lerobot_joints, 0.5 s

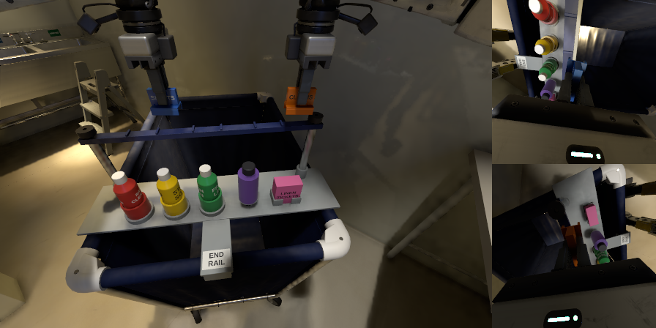R joints 111 19 -97 61 -72 99 -48, 542 -121 308, 0 0 -100, -100 0 0, 11. L joints 115 26 -104 64 -69 97 -53, 541 180 309, 0 0 -100, 100 0 0, 11. Torso joints 456. Base. Head 0 42. Camera 124 0 486, 74 0 -67, 0 -100 0
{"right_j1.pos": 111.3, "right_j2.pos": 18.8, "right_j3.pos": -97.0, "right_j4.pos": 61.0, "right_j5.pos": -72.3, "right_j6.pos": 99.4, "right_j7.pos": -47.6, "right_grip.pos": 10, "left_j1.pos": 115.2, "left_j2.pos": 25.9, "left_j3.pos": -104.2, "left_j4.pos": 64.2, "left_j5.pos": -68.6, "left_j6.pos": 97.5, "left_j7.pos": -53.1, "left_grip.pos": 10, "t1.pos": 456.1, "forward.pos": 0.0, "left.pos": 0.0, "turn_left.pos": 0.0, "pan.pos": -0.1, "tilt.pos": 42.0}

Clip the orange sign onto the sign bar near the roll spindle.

{"right_j1.pos": 111.4, "right_j2.pos": 19.2, "right_j3.pos": -97.0, "right_j4.pos": 61.5, "right_j5.pos": -72.3, "right_j6.pos": 99.3, "right_j7.pos": -47.4, "right_grip.pos": 0, "left_j1.pos": 115.2, "left_j2.pos": 25.7, "left_j3.pos": -104.2, "left_j4.pos": 64.1, "left_j5.pos": -68.6, "left_j6.pos": 97.5, "left_j7.pos": -53.0, "left_grip.pos": 0, "t1.pos": 456.2, "forward.pos": 0.0, "left.pos": 0.0, "turn_left.pos": 5.5, "pan.pos": -0.1, "tilt.pos": 42.0}
